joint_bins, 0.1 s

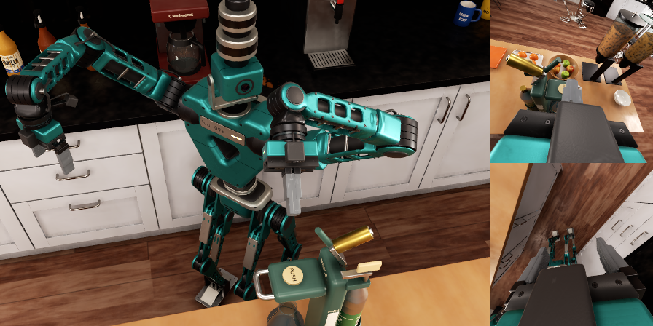R joints 143 27 -128 67 -46 102 -151, 482 -226 1275, 0 0 -100, 0 -100 0, 94. L joints -2 127 52 106 -96 97 -108, 398 382 1422, 70 52 -50, 63 -77 9, 0. Torso joints 227. Camera 893 601 2093, -58 -38 -72, -55 83 1

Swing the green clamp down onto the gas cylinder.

128 128 128 128 128 128 128 255 122 129 124 123 127 127 136 0 128
